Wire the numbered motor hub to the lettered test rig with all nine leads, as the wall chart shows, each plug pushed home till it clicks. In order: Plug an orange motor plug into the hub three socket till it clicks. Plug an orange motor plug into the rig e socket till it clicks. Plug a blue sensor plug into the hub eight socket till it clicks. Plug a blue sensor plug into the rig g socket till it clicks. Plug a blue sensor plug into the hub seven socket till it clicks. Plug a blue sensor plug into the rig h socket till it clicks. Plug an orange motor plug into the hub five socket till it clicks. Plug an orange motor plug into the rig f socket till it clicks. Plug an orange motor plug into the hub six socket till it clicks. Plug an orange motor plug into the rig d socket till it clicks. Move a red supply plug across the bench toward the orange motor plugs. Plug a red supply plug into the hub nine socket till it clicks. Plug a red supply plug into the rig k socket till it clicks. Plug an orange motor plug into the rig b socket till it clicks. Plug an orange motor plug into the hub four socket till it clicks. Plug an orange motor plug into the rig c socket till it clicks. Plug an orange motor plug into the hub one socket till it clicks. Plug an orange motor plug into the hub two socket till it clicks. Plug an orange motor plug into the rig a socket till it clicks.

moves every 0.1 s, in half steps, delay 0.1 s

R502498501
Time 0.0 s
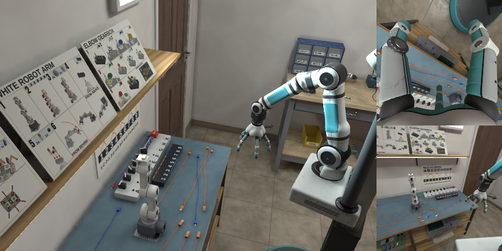C532 R603764616500600500445500416158t500410647i585472647m553573647r447573647l415472647e657633563

B503503500
B511509500
B522517500
B532526500
B539533500
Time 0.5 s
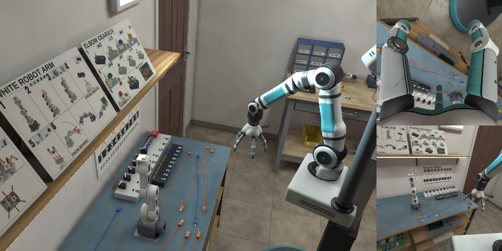C532 R593764615500600500445500416158t500410647i585472647m553573647r447573647l415472647e646633562

B544537500
B547538500
B547537500
B543535500
B537531500
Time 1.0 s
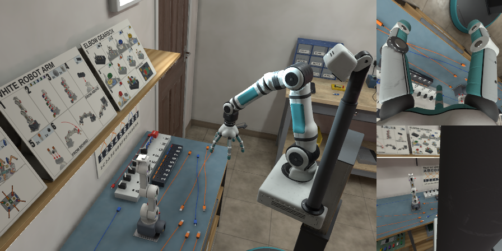C532 R560764611500600500445500416158t500410647i585472647m553573647r447573647l415472647e615633558

R507498498 B529524500
B520516500
B510508500
hold
hold
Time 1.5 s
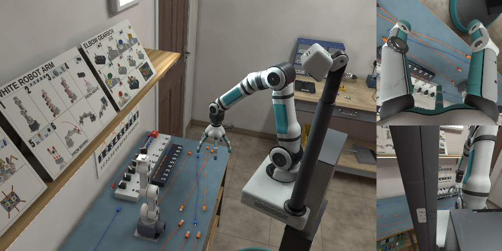C532 R549764610500600500445500416158t500410647i585472647m553573647r447573647l415472647e603633557

hold
hold
R495508518503498497500t500501500i499500500m499499500r501499500l501500500
R493516536507498492500t500504500i496501500m497496500r503496500l504501500
R483524556513496488500t500508500i493502500m496494500r504494500l507502500
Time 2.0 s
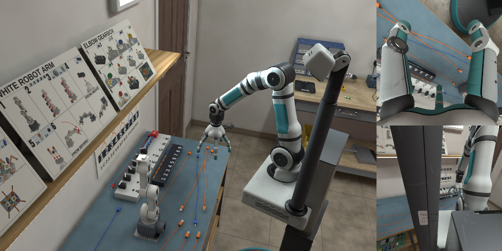C532 R548767615504600504446505416157t500413647i583473647m551570647r449570647l417473647e600634560

R474530572520494486500t500510500i491503500m495492500r505492500l509503500
R468536582524492488500t500510500i490504500m494492500r506492500l510504500
R464540587524492488500t500508500i490504500m494491500r506491500l510504500
R462540588527492487500t500506500i490503500m494491500r506491500l510503500
R462540588528492487500t500505500i490503500m494491500r506491500l510503500
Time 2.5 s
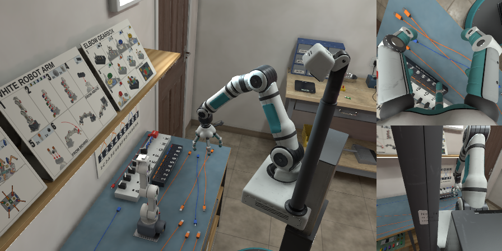C532 R538777639516595525455530416127t500427647i568478647m542557647r458557647l432478647e584645572

R460542587528490489500t500506500i490503500m493491500r507491500l510503500
R460546587528490489500t500507500i490503500m493491500r507492500l510503500
R462548586528490489500t500508500i489503500m493491500r507491500l510503500
R464552582528490489500t500508500i489504500m493491500r507491500l511504500
R466560577530490490500t500508500i489504500m493491500r507491500l511504500
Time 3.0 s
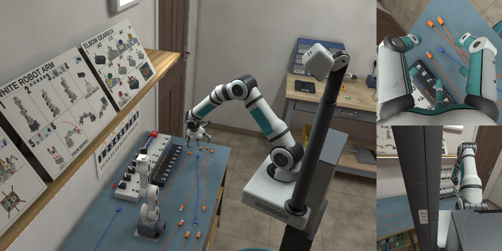C532 R528789660522586546465552422101t500436647i554482647m533545647r467546647l445482647e569663584

R468566571529490492500t500508500i489504500m493491500r507491500l511504500
R474570556524492492500t500508500i489504500m493491500r507490500l511504500
R482568540519494495500t500509500i489504500m493490500r507490500l511503500
R492556521511494498500t500510500i489504500m493490500r507490500l512504500
R499538508506496500500t500511500i494502500m497495500r503495500l506502500
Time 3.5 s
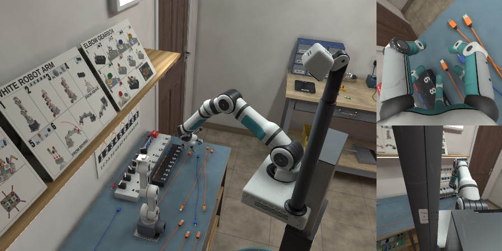C532 R522807674524574563474567431070t500449647i538488647m523532647r477532647l461488647e559685591

R501518503t500511500i494502500m497496500r503496500l506502500
Rt500512499
Rt500504499i494501498m496495498r504495498l506502498
Rt500512495i481506492m488484492r512484492l519506492
Rt500502500i500499500m500500499r500500499l501500500
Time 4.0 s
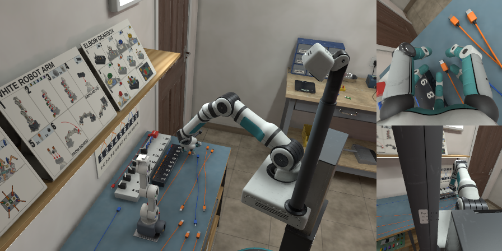C532 R522810675524573564474568431047t500463645i528491645m517524645r483524645l472491645e559687591

Rt500502500i499501500m499499500r501499500l501500500
R504496500t500508498i492503497m495494497r504494497l508502497
Rt500500501i505498501m504505502r496505502l494498501
Ri507498502l493498502
hold
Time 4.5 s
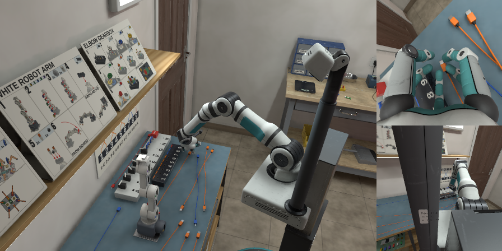C532 R522809675524573564474568431047t500467646i529491646m518525646r482525646l471490646e559686591

hold
hold
R503482499501506503500t500503500i497501500m498498500r502498500l503501500
R504468500502512505500t500507500i493502500m496494500r504494500l506502500
R504466500503518508500t500510500i490503500m494492500r506492500l510503500
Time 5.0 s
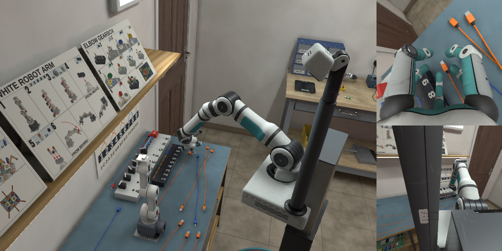C532 R523806675525573564470568433047t500469646i530491646m519526646r481526646l470490646e559684591

R505474498503526510500t500511500i489503500m493491500r507491500l511504500
R505476498503530514500t500511500i489503500m493491500r507490500l511504500
R505480498505532515500t500510500i490503500m493491500r507491500l511503500
R507484498505534515500t500507497i489504495m493491495r506491495l511503495
R506488496503536514500t500501500i499501500m500499500r501499500l501500500
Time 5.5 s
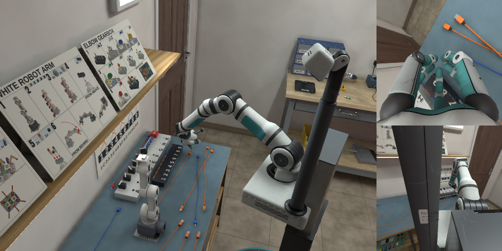C532 R524801674533574558445565448015t500484646i515495646m509513646r491513646l486495646e560683590

R507490494503536514500t500501500i499501500m500499500r501499500l501501500
R507490494503534514500t500505497i493502496m496494496r504494496l507503496
R507490494503534514500t500517489i476507483m485480483r515480483l524508483
R507490494503534514500t500500501i500500501m500500501r500500501l500500501
R506492496503534514500t500497502i502500502m501502502r499502502l498500502
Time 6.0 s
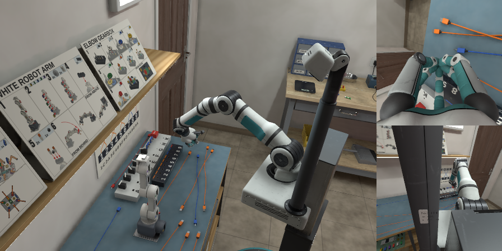C532 R525798672540578548423557472004t500489643i509497643m506508643r494508643l491497643e560684591

R506492496503534514500i503500502m502502502
R506492496503534514500t500498502i503499502m502502502r498502502l497499502
R508492495503534514500t500503499i496501498m498497498r502496498l504501498
R508492497504534512500t500512494i484505490m490486490r510486490l516505490
R508492497504536512500t500501500i501500501m500500501r499501501l499500501
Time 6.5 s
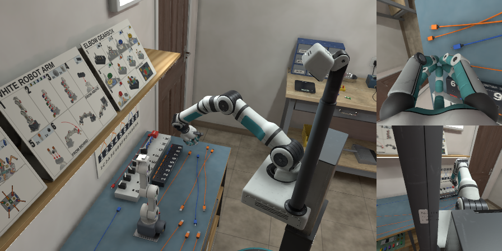C532 R527797670544582536411546504005t500489645i509497644m506508644r495508644l492497644e561685593

R508494497503536514500
R506494496503534514500
R506492496501534513500r499501501
R506494496501536513500
R508494497502536511500
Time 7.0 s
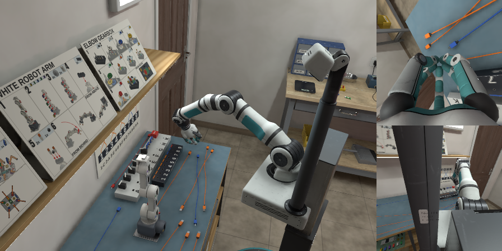C532 R528796669544587524412535532012t500486646i513496647m508511647r492512647l487496647e562685595

R508496497502534511500
R505496498503534514500
R506494496502536511500
R508494497502536511500
R507498498502536511500
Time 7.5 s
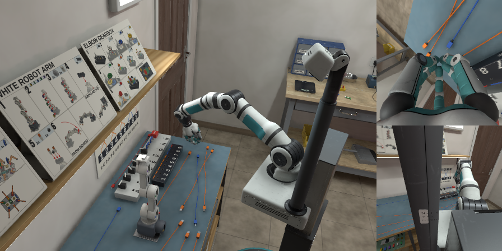C532 R529795668540591512425525561011t500486646i513496647m508511647r492512647l487496647e565685597

R505496498502534511500
R505496498502534511500
R505496498501536513500
R505498498499536513500
R503498497500536511500
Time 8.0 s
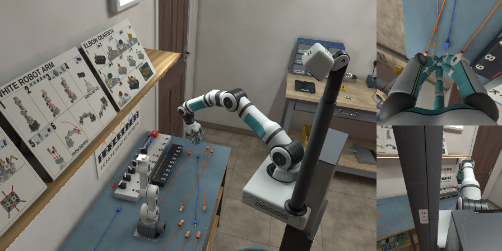C532 R530795667531595500450516585011t500486646i513496647m508511647r492512647l487496647e568684600

R503498497500536511500
R503498497500536511500
R505498498500536511500
R504496500500536511500
R504496500500536511500
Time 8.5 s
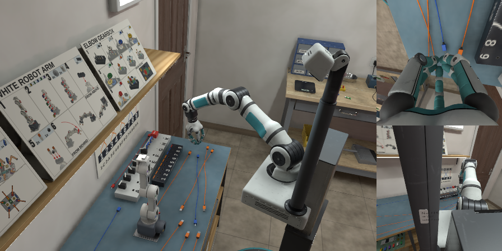C532 R530794667520598491480513597011t500486646i513496647m508511647r492512647l487496647e572683602

R503498499501534509500
R503500499501536509500
R503500499500536511500
R503498499500536511500
R503498499498536510500
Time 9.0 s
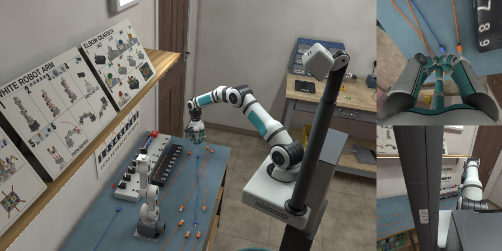C532 R530795667509599487510512599011t500486646i513496647m508511647r492512647l487496647e575680603

R503498499498536510500
R502500501499536508500
R503500499499536508500
R502500501500536511500
R502500501498536510500
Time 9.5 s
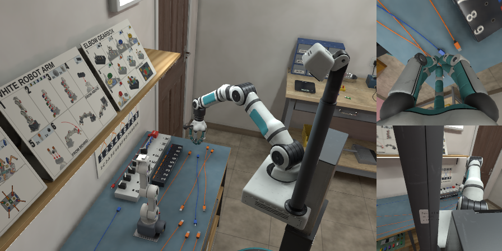C532 R529795667496599485542515590011t500486646i513496647m508511647r492512647l487496647e579677604

R503500499499536508500
R503502499499536508500
R502500501498536510500
R502502501498536510500
R502502501497536507500
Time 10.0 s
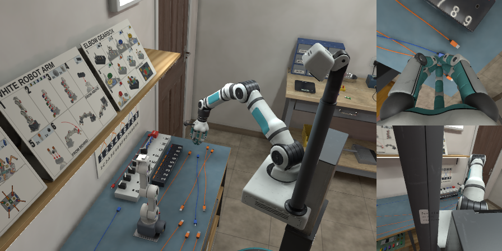C532 R529796667483598488568521570011t500486646i513496647m508511647r492512647l487496647e583674604

R502504501497536507500
R502504501499536508500
R500502500499536508500
R501502498497536507500
R501504498497536507500
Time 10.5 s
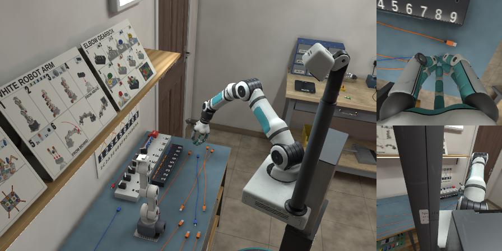C532 R529797668473596493586528542011t500486646i513496647m508511647r492512647l487496647e585672604

R500504500497536507500
R498504499497536507500
R498506499497536507500
R499506502498536506500
R500508500498538506500
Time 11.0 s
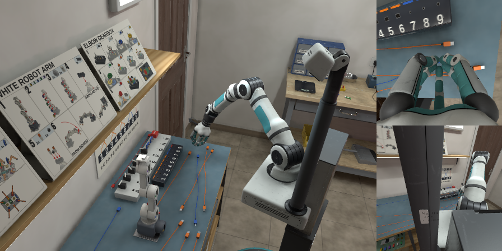C532 R528799669465594501593534510011t500486646i513496647m508511647r492512647l487496647e586670603

R500508500497538507500
R501510498497536507500
R500512500498534506500
R502518501498532506500
R503522499499530504500
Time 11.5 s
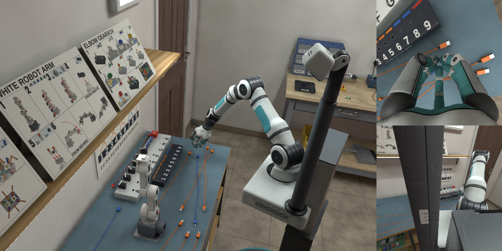C532 R528803669462592511589540477011t500486646i513496647m508511647r492512647l487496647e585670603

R503526497499520502500
R503526499499512502500
R503516499
hold
hold
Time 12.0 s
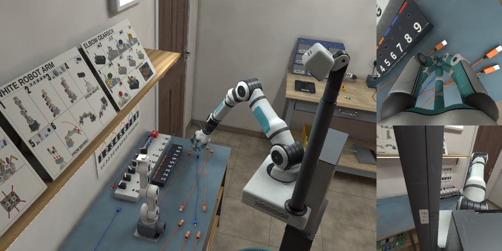C532 R528808669462591514585540467011t500486646i513496647m508511647r492512647l487496647e584672604

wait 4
R501498498
hold
hold
R488504504
R474510511
R462518515
R454522519
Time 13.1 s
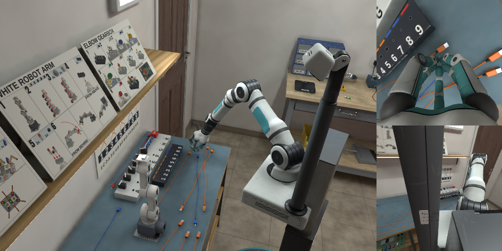C532 R524810671462592514586540467011t500486646i513496647m508511647r492512647l487496647e581677605

R455520517
R462518515501502503500
R477516510
R490518503
R497516501
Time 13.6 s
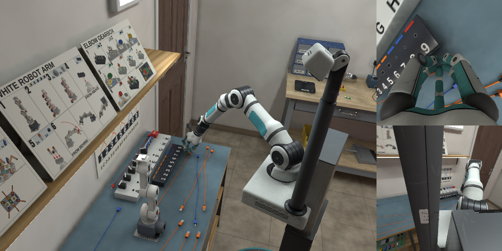C532 R514817675462591515585541467011t500486646i513496647m508511647r492512647l487496647e577685607

R503516499
R513508501
R521500502
R529498503
R533498504m500501500
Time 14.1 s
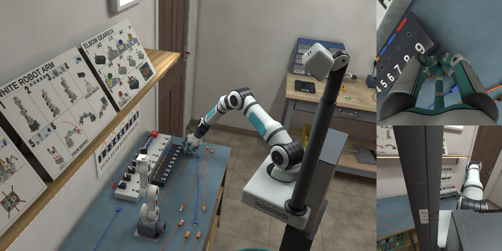C532 R517819675462591515585541467011t500486646i513496647m508511647r492511647l487496647e578686608

R530498505
R525498503
R513494501
R501490498
R493482497
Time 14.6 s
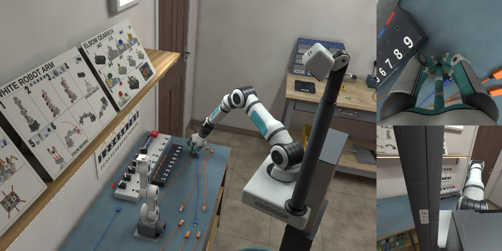C532 R523818677461591515585541467011t500486646i513496647m508511646r492511647l487496647e581684609

R491474496
R493466497
R494464498
R499478497
R501492498
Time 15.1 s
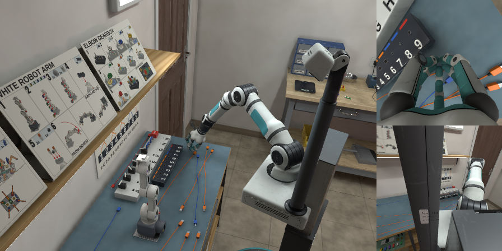C532 R520811676461591515585541467012t500486646i513496647m508511646r492511647l487496647e581680607

hold
hold
R501482498501494498500t500496500i504499500m502503500r498503500l496499500
R501468498501488498500t500493500i507498500m504506500r496506500l493497500
R503466497501480496500t500490500i510497500m506508500r494508500l490497500
